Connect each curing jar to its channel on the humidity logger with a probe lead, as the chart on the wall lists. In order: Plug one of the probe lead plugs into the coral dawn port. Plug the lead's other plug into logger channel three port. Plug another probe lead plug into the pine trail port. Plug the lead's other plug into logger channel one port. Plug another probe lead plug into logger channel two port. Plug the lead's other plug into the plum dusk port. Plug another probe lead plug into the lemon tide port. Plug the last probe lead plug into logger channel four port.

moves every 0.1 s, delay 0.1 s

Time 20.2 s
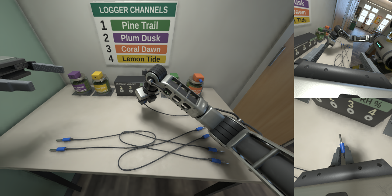C539 R494590351477590537586500552013e561569294 L436531310597519513516489402110e390579260

R492498508501519500500e488484508
R492499509500520500500e487481509
R492501510500520500500e485481508
R493503513500518500500e483483506
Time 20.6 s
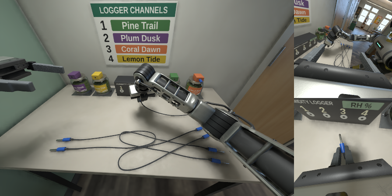C539 R490589355489590543597500525013e555564297 L436531310597519513516489402110e390579260

R496505515500517500500e481488503
R498509517500514500500e483489502
R499511517500510500500e489489501
R500507511e494493501
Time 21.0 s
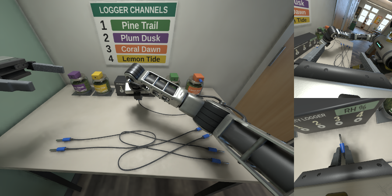C539 R488591361500590544600500500013e547557299 L436531310597519513516489402110e390579260

R500502504
hold
hold
R500500505500501500500
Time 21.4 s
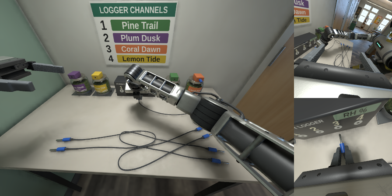C539 R488593364502590544600500496013e545555299 L436531310597519513516489402110e390579260

R500500510
R500499511
R500500510
R500500511
